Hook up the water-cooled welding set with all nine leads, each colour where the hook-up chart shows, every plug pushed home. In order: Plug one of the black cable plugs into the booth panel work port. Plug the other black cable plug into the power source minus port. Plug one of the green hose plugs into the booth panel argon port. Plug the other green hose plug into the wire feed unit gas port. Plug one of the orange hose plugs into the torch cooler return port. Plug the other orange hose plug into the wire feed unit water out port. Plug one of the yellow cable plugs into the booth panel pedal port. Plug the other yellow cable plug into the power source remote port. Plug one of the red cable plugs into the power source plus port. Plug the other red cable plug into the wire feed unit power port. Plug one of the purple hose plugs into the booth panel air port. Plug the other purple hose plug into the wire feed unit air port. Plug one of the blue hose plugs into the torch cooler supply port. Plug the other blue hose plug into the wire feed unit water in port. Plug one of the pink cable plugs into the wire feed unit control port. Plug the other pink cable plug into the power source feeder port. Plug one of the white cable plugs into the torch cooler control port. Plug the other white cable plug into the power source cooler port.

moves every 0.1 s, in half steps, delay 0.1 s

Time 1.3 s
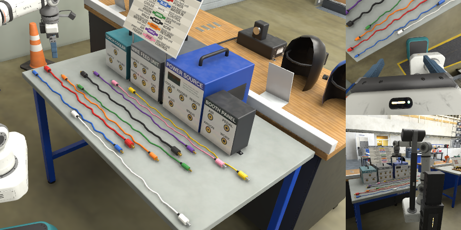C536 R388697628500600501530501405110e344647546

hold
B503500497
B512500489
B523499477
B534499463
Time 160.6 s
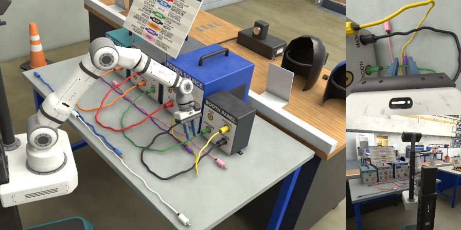C536 R542770583528592472420506440027e449669573

R507558488
R501556498503500497500
R495550506
R493542511
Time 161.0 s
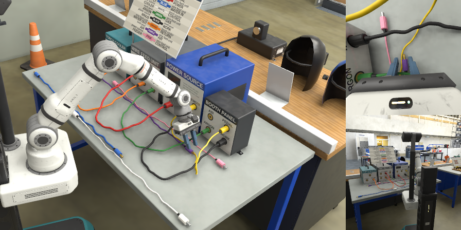C536 R542783582531592475420511441027e453672573

R489532514
R488524514
R489516512
R492510509
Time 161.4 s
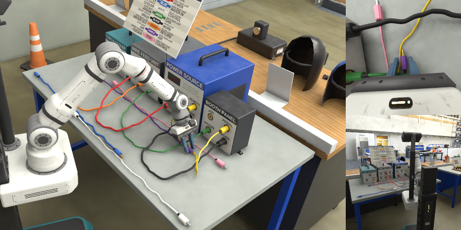C536 R540787584531592475420511441027e454673575

R495506506499500498500
hold
hold
hold
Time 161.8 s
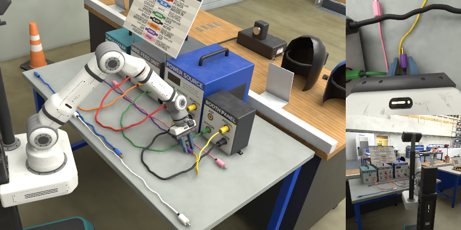C536 R540788585532591475420512441027e454673576

R499500502500500500473
hold
hold
hold
R500502500
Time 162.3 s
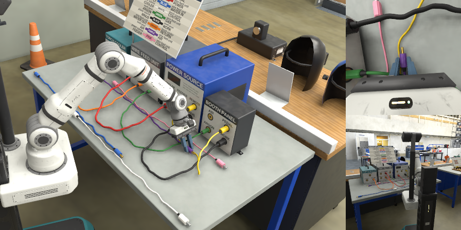C536 R540788585532591476420512441018e454673576

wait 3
R499500498
R504492493
R507482488499500502500
R509460481497500503500
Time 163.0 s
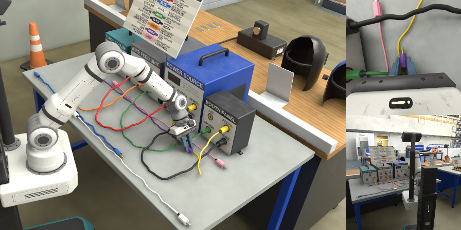C536 R540787584532591475421512441018e454673575

R510440476497500505500
R507424475495500506500
R501420475494500508500
R499432482493500506500
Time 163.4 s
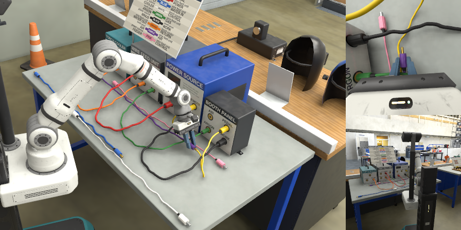C536 R542773579528592473420507440018e450669572

R500450487495500506500
R500472492
R501484496
hold
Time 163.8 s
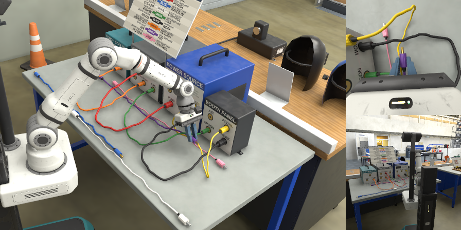C536 R542766577526592471420503440018e448667571

hold
hold
R492512494502504499500
R484526488503506497500
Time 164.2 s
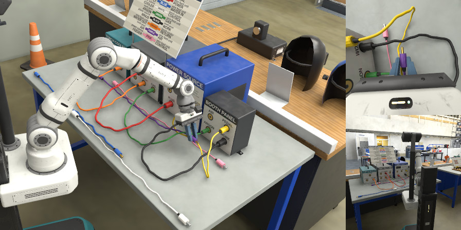C536 R541766577526592471420504441018e448667570

R477542478503510495500
R471552473505512494500
R471560473505512494500
R475558478505510494500
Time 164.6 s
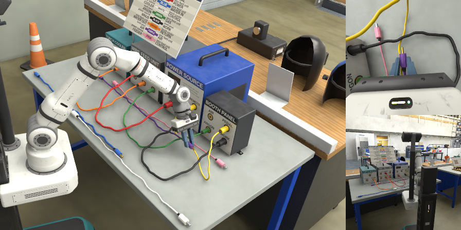C536 R536777572527592471416508447018e448667569

R485550486
R494542493
R499532498
R500524500
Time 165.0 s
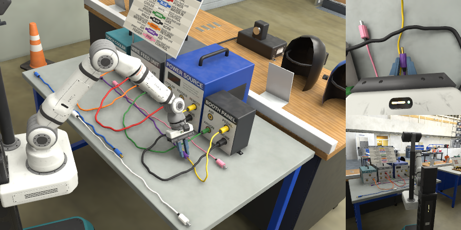C536 R534786570528592472414510449018e451669569

R499512498
hold
R501502498
hold
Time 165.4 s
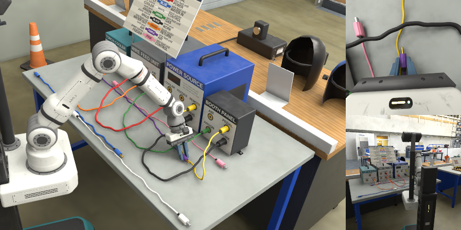C536 R534787570528592472414510449018e452670569

hold
hold
R500500500500500500510
hold
hold
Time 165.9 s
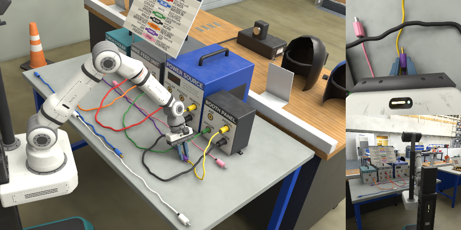C536 R534787570528592472414510449028e452670569

hold
hold
R500498500
R497498497
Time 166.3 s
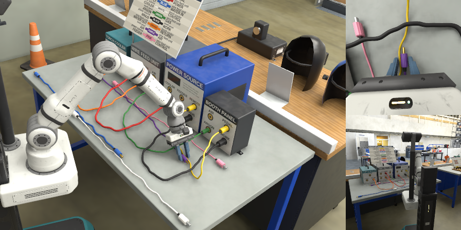C536 R534787570528592472414510449028e452670569

R489498493
R483498491
R480498489
R482500489
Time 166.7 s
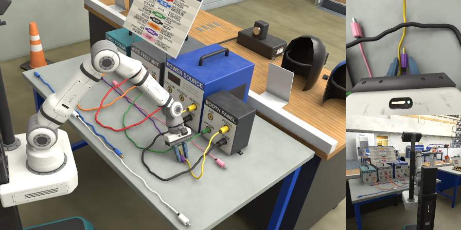C536 R532787569528592472414510449028e450669568

R484500490
R491502492497500503500
R496506495491500511500
R501508498489500514500
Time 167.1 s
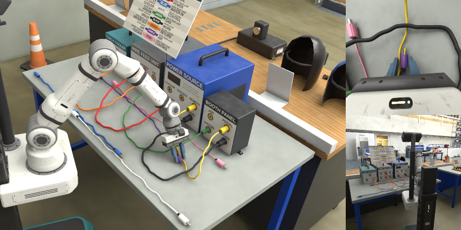C536 R530788567523592468414504449028e450669568

R502506499493500511500
hold
hold
hold
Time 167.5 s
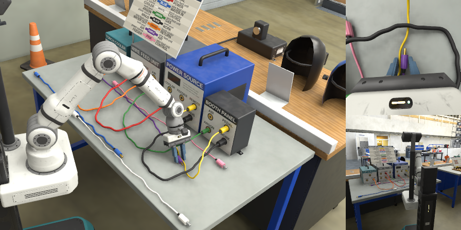C536 R530788567521592467414501449028e452670569

R501496498
R501488496
R503478495
R501472496
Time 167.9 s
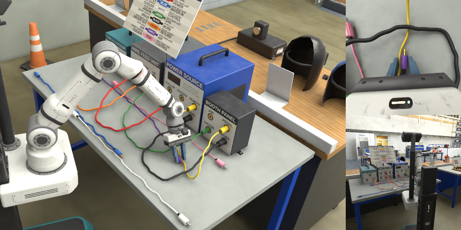C536 R530785566521592467414501449028e451669569

R501476498
R501484498
R501492498
hold
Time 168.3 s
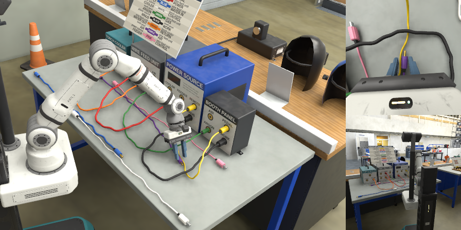C536 R530783566521592467414501449028e450668568

R500498500
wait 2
R493498477502514501500
R486498452507524504500
R480502433510520505500
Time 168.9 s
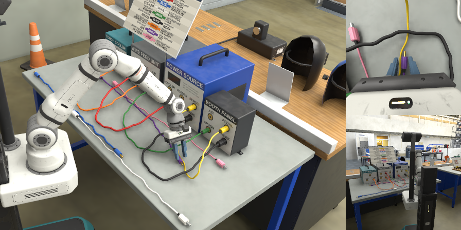C536 R529782561517593467410501456028e450667566

R479506431512508505500
R486520446507502504500
R495530464
R502530485
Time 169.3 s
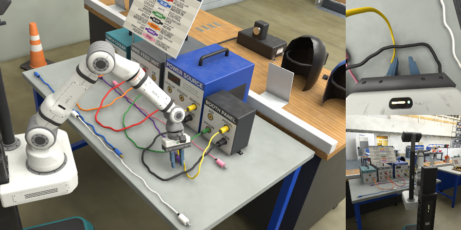C536 R526786550513595472409501460028e450667559

R508518498
R526506511
R546502522
R559500528
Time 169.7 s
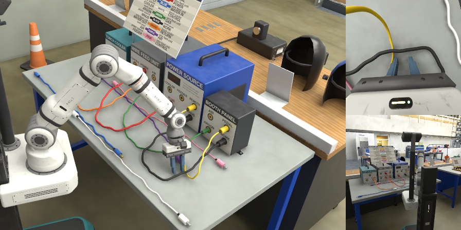C536 R531788552513595471408500460028e454671560

R557498529
R539498519
hold
R484500494
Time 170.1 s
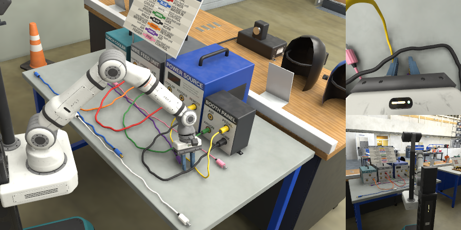C536 R540788556513595471408500460028e459675562

R462500491
R460500506497500497500
R473498527493500496500
R480500544490500495500
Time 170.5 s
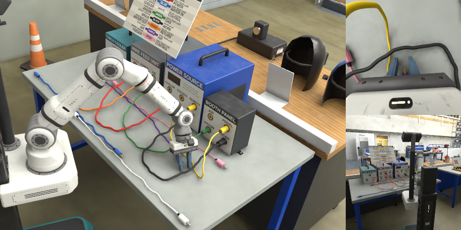C536 R533788557515594469409501460028e455672564

R481498548488500495500
R481498541
R485502534
R491502519
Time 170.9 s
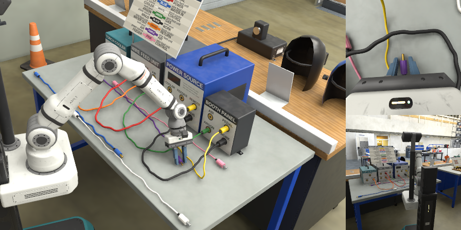C536 R529788566517592464409501459028e453671569

R495500510
hold
hold
R500500500500500500500
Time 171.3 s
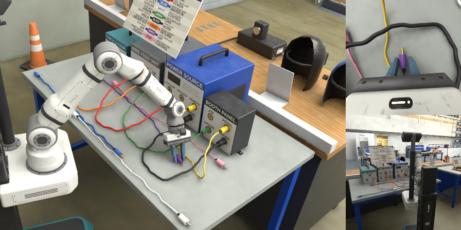C536 R529788567517592464409501460028e453671570

hold
hold
R500500500500500500472
hold
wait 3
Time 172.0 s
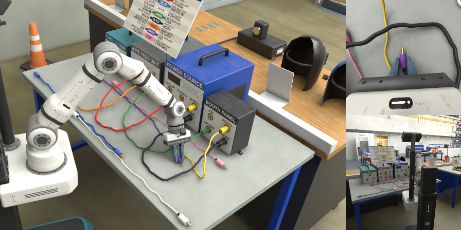C536 R529788567517592464409501460018e453671570

hold
R500492500
R500480500
R500458500
R499434498
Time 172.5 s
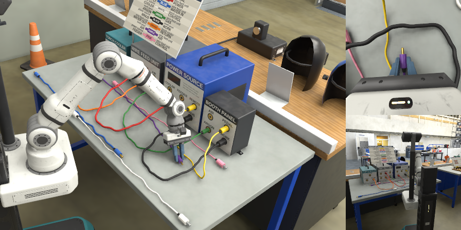C536 R529786567517592464409501460018e451669570

R507424488
R520432471498496499500
R541454448495494497500
R560472428493490496500
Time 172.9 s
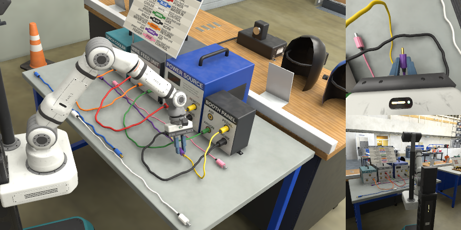C536 R531772563518591464409501458018e447665566

R570486412491488497500
R574492405490488495500
R574494405490488495500
R576492404490486495500
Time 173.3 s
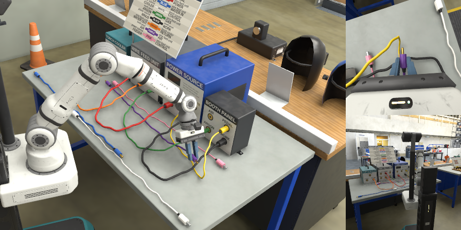C536 R545769545523588460413501451018e453670559

R576494406490486495500
R578496405489486493500
R578496405491488492500
R576498400491490492500
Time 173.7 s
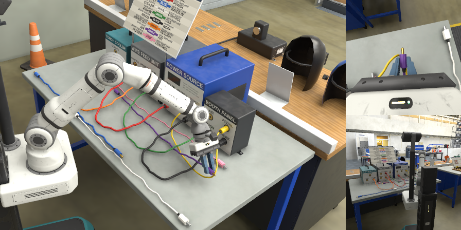C536 R563768525532584457419501441018e461676552

R576500393489490493500
R579498409489486493500
R580496413491486492500
R579498407491488492500
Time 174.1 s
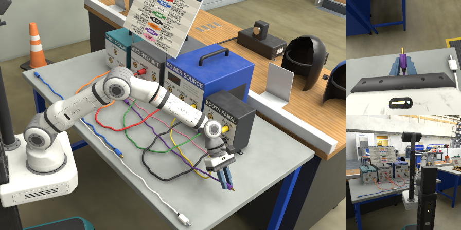C536 R579767505539580455424500435018e469687543

R579498407491488492500
R580496411491486492500
R576496419493484492500
R566492434495482491500
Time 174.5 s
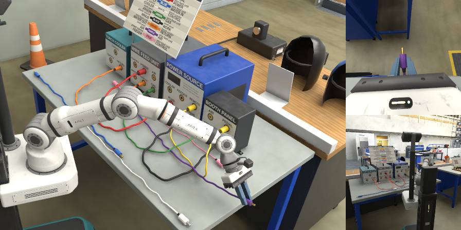C536 R592767489545576454429499429018e478703533

R542482473496478495500
R511470522499472498500
R482460564503468503500
R463454591504464505500
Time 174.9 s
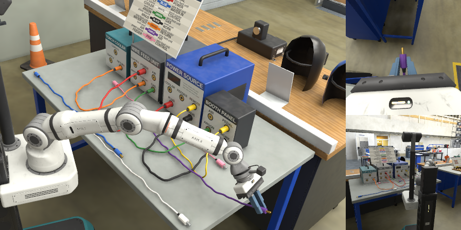C536 R599763486555574461442500418018e476701532

R456458603505462509500
R453462608505460509500
R450468611505460511500
R448476612505460511500
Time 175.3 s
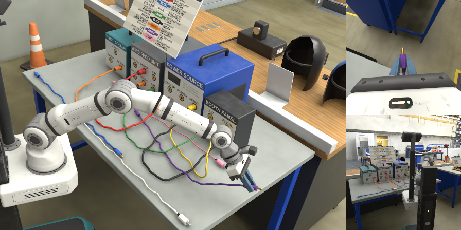C536 R589754509559578480469500405018e466683538

R449482614503462511500
R447486614503462510500
R447488614501460510500
R445488615501460510500
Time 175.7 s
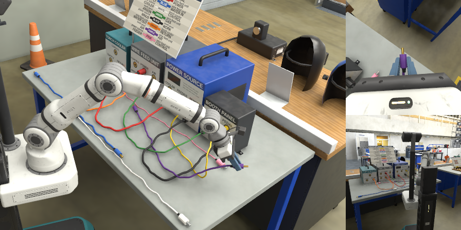C536 R579751529557582495492499400018e457673545

R447488614502460512500
R445488615502462512500
R444490613499462511500
R444496613499460511500
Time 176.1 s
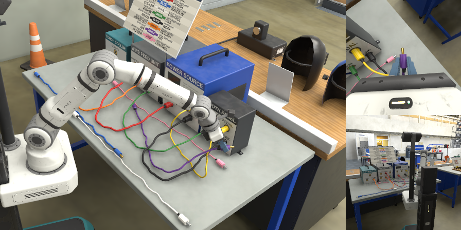C536 R567749555550586511522499402018e450667551

R446504610499460511500
R446512610497462509500
R446518610497462509500
R445520609497462509500
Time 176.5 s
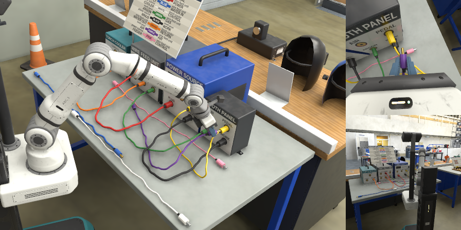C536 R557750575541589520545499411018e446664558

R454522597496466507500
R472522586497472505500
R488522564497482505500
R503518539499490502500
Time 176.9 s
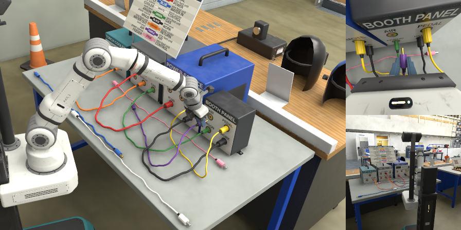C536 R550755595531591525564499423018e447665564

R508510519
hold
hold
R500500500
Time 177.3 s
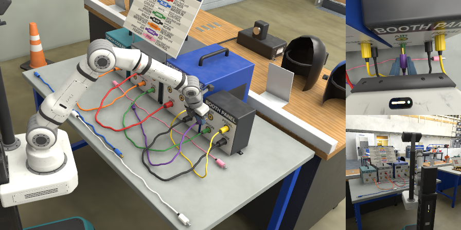C536 R551756597531592526566499425018e448666565

hold
hold
R506498507501500502500
R515498514501498502500
R520498517
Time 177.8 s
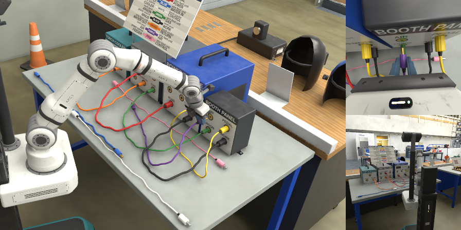C536 R553756599530592526566500425018e450668566

R517500516
R515498514502500499500
R515500514
hold
